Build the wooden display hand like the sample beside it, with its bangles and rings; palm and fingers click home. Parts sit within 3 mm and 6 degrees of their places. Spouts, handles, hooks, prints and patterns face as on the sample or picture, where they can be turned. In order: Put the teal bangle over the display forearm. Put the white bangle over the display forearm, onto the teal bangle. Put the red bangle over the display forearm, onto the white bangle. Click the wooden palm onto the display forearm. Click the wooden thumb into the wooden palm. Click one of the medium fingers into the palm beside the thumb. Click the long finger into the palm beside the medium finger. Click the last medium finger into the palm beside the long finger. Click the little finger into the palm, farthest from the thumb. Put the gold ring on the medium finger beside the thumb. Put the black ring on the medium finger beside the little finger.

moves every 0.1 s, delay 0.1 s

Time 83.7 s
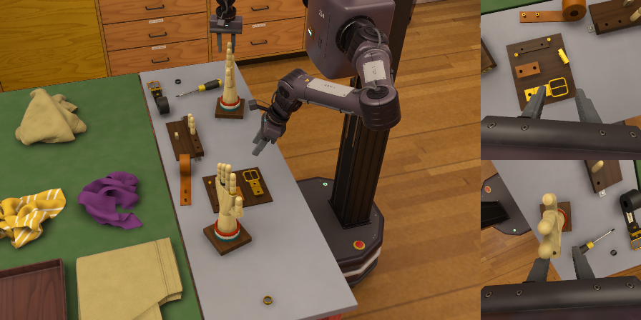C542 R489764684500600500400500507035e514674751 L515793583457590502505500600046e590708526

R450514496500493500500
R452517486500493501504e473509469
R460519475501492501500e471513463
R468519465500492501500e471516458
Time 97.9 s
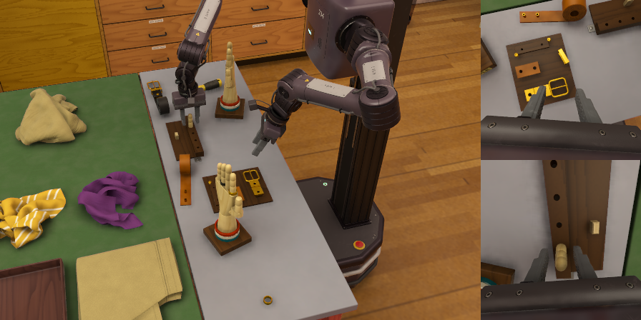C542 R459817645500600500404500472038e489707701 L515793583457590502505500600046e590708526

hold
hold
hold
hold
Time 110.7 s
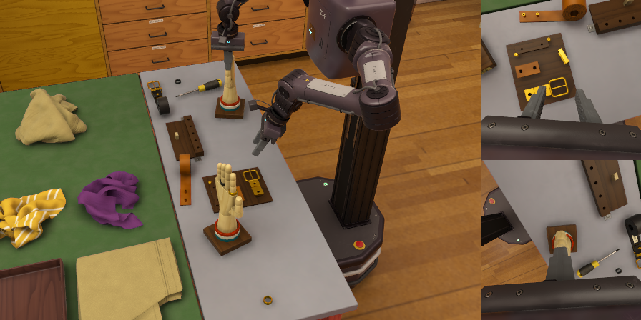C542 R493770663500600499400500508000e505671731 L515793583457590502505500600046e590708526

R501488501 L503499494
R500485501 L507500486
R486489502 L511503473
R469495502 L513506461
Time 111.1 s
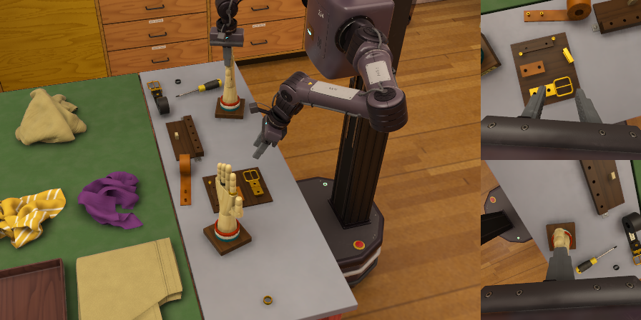C542 R491765664500600500400500508000e507669732 L517793578457590502505500600046e595709526

R457504503e494502487 L513507452
R451510503e488510486 L512507448
R450512503500499501500e484517486 L512507448
R451513505500499501540e484517484 L512507448
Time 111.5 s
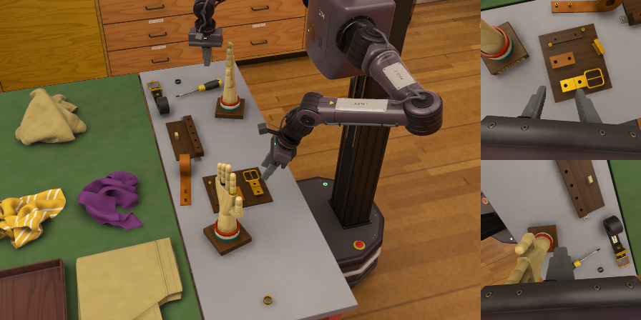C542 R472768664501600500400501508000e504671728 L523796556457590503505500600046e619715529

R452514509500500501540e485521486 L511507448e520506510
R455515514500500501540 L510506448
R463518525500499500540e490521499 L508506447
R473519535499499500540e493521512 L507506447
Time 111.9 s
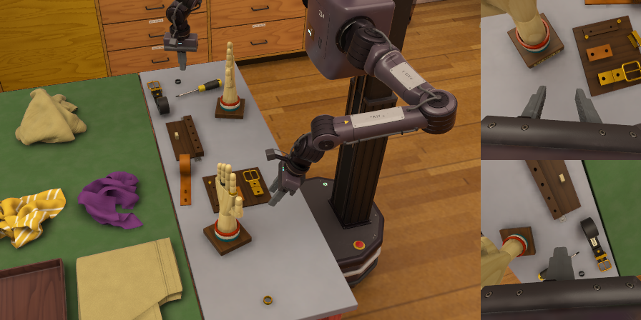C542 R451774668501600500400501507000e498679722 L527800533457590503505500600046e629717534

R489519544499500501539 L505507447
R505517547500500501500e506513535 L503506448
R516515548e511514541 L500506448
R521513546 L497506447
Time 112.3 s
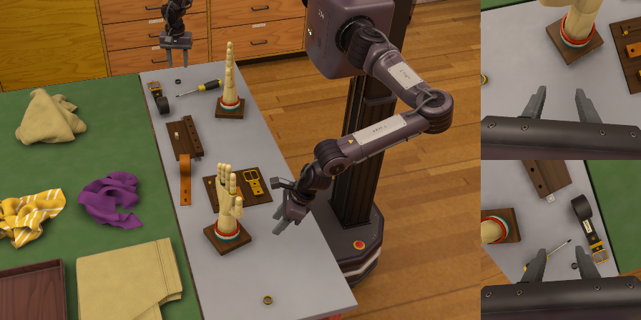C542 R447783687501600500400501506045e498686733 L529803508457590503505500600046e627716533

R522512545 L494507447
R523512544500499500500e521513538 L491507447
R521513542e521518535 L490507446
R518514536 L490508448
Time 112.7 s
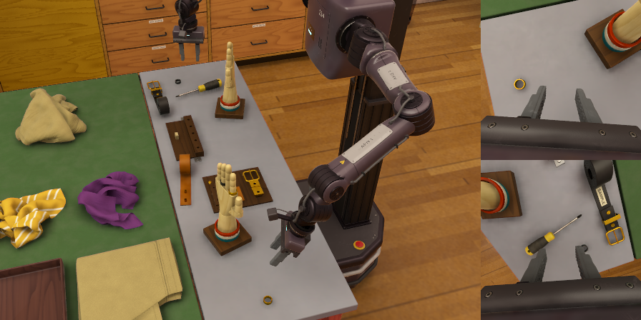C542 R457788707500600500400500505045e506692753 L526807484457590503506499600046e613713528

R513513524 L491513453
R507510513 L493519461
L496519476
R502502501 L499515490
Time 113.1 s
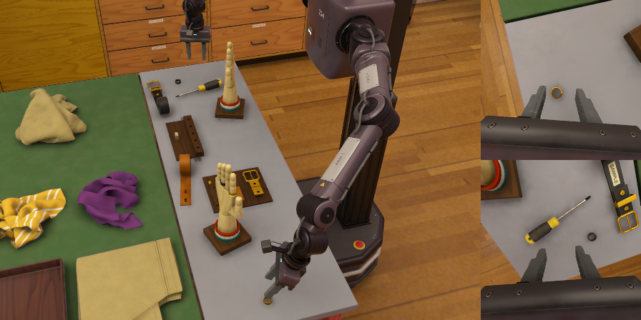C542 R461794716500600500400500505045e513697762 L522814465457590503506499600046e590716526

R502500501 L502507497
L502501501
hold
hold
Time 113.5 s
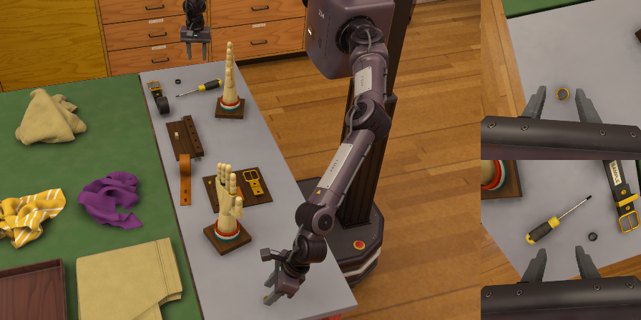C542 R461794716500600500400500505045e513697762 L522817463457590502506500600046e585720527

hold
hold
hold
R501500500
hold
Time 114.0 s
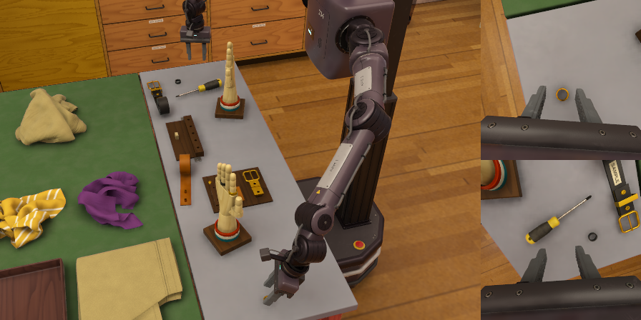C542 R461794716500600500400500505045e513697762 L522817463457590502505500600046e585720527

hold
hold
L502503502
L502507503
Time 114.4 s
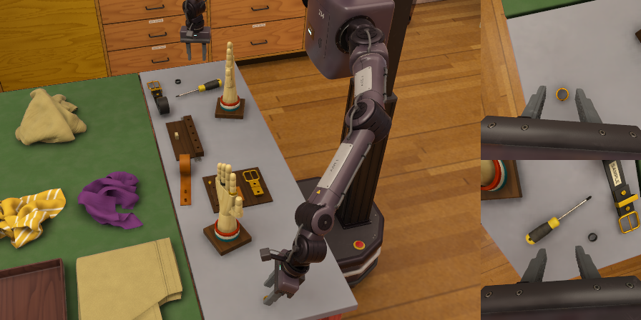C542 R461794716500600500400500505045e512697762 L522817463457590502505500600046e585720527

L502511504
L502514503
L501513502
L501508502
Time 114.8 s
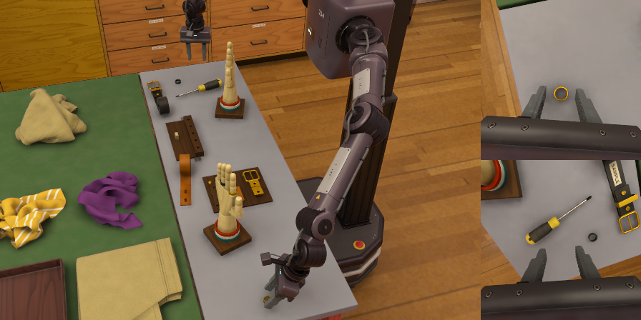C542 R461794716500600500400500505045e512697762 L523823464457590502505500600046e584723527

L501503502
hold
hold
L500498501500500500460
L500498501500500500460
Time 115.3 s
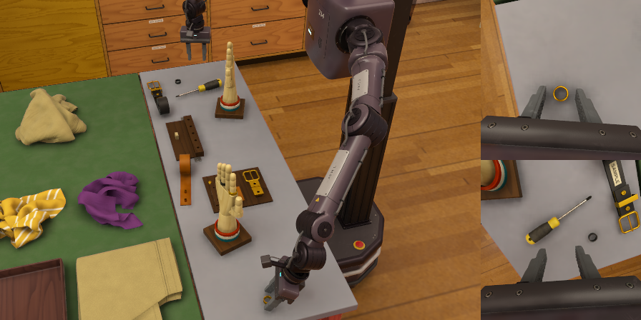C542 R461794716500600500400500505045e512697762 L523825464457590502505500600046e583725528

L501499501500500500460
hold
L501499502500500500467
hold
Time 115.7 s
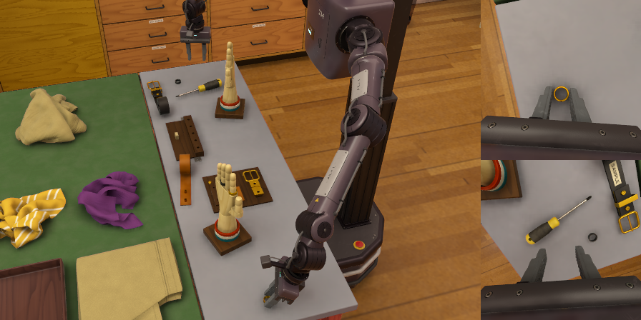C542 R461794716500600500400500505045e512697762 L523825464457590503505500600023e583725528

hold
L501498501
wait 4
L501492501
L501485503
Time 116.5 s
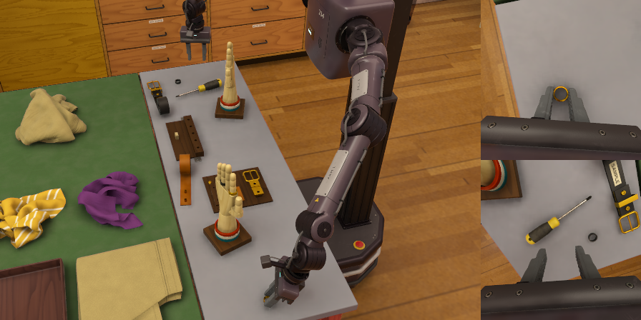C542 R461794716500600500400500505045e512697762 L523825464457590503505500600022e583725528

L501478510
L501474521
L501475535500501500500
L501478547500503500500
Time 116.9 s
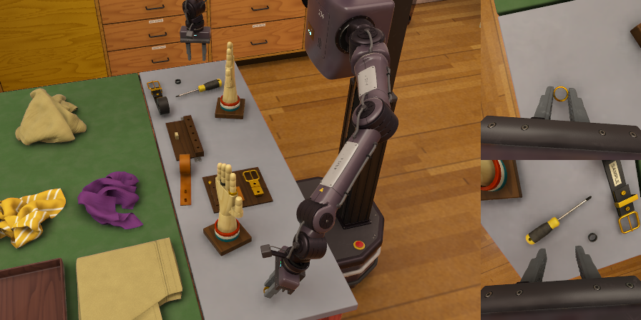C542 R461794716500600500400500505045e512697762 L523816469457590502505500600022e591717526

L501480552500505500500
L500482552501507500500
L500482552501510500500
R500500501 L500482553501512500500
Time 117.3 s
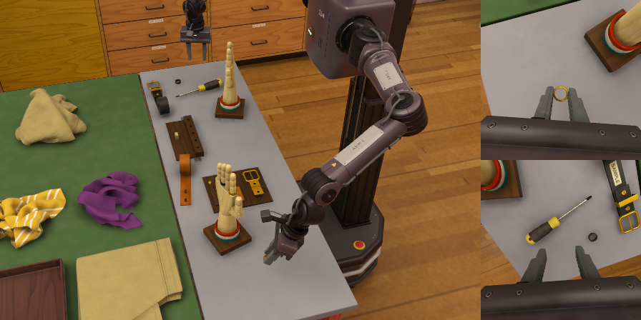C542 R461794716500600500400500505045e512697762 L523808490457590505512500599022e609713527

L500482553501514500500
L500482553500514501500
L501482553500514500500
L501482552501514500500
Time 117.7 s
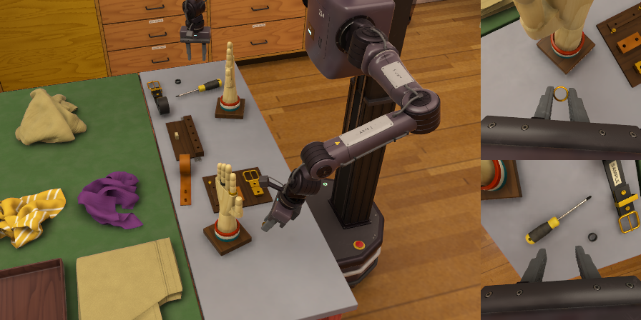C542 R461794716500600500400500505045e512697762 L522800513458590513531501595022e618713529

L500482552501514500500
L500482552501514500500
L499482551500514500500e494501498
L498482552500514500500e489501497
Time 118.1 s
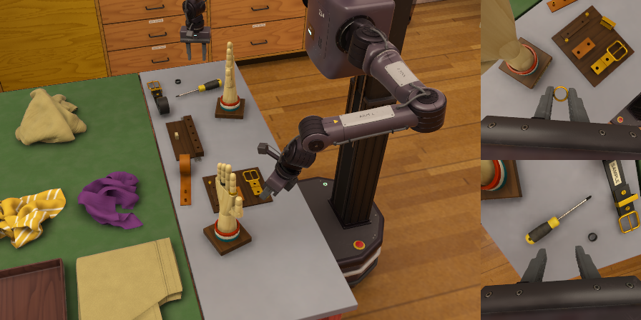C542 R461794716500600500400500505045e512697761 L522792536462590522551500586022e620713530

L497482552501514500500e485499496
L497482551501514500500
L496482551500514500500
L495482550500514500500
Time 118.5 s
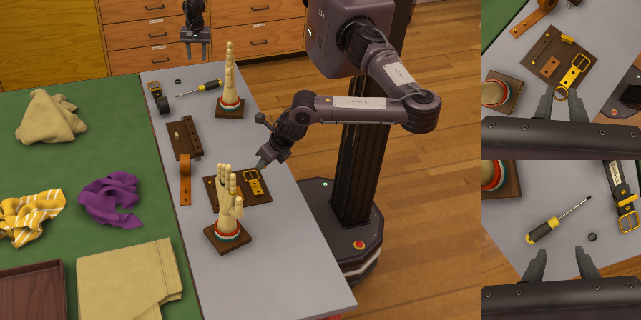C542 R461794716500600500400500505045e512697762 L520784559468590530568500573022e616713528

L494482550501514500500
L494482551501514500500
L494481551500514500500
L493481549500514500500e455483501
